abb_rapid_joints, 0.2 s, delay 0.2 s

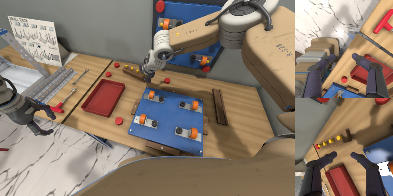R joints 104 9 -125 83 -42 -15 -35, 572 -115 106, 56 12 -82, -77 -30 -57, 35, tips 0 -26 146, 0 25 146. L joints 123 45 -127 119 -68 13 -18, 349 321 140, 0 0 -100, 100 5 0, 42, tips 0 30 146, 0 -29 147. Torso joints 514. Base. Camera 92 -17 554, 56 -14 -81, -25 -97 0
T_ROB_R: MoveAbsJ [103.9,9.1,-125.4,82.8,-42.4,-14.9,-35.1], vmax, fine, tool0;
T_ROB_R: g_MoveTo 34.6;
T_ROB_R: Set_thumb [0.0,-25.8,145.5];
T_ROB_R: Set_index [0.0,25.4,146.2];
T_ROB_L: MoveAbsJ [123.1,44.9,-127.0,118.6,-67.8,13.0,-18.0], vmax, fine, tool0;
T_ROB_L: g_MoveTo 42.2;
T_ROB_L: Set_thumb [0.0,29.5,146.3];
T_ROB_L: Set_index [0.0,-29.3,146.7];
Set_torso [514.4];
Set_base [0.0,0.0,0.0];

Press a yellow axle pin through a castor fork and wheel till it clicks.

T_ROB_R: MoveAbsJ [99.7,9.4,-125.8,80.7,-34.9,-26.4,-80.6], vmax, fine, tool0;
T_ROB_R: g_MoveTo 34.7;
T_ROB_R: Set_thumb [0.0,-25.6,145.5];
T_ROB_R: Set_index [0.0,25.1,146.2];
T_ROB_L: MoveAbsJ [123.3,45.0,-127.0,118.6,-67.9,13.2,-18.0], vmax, fine, tool0;
T_ROB_L: g_MoveTo 42.5;
T_ROB_L: Set_index [0.0,-30.0,146.7];
Set_torso [513.6];
